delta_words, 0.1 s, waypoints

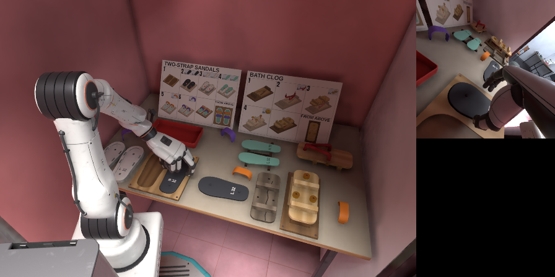R -166 852 735, 0 100 -3, 95 -1 -31, 86, tips 22 15 177, 33 122 178, 9 121 177, -14 58 86, -30 57 77. Base. Camera 902, -3 68 73, 100 4 0

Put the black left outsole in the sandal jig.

R right 29 up 25 near 8 ccw 6 open 8t500494500i501502500m500503501r499500507l500499505 B500500500
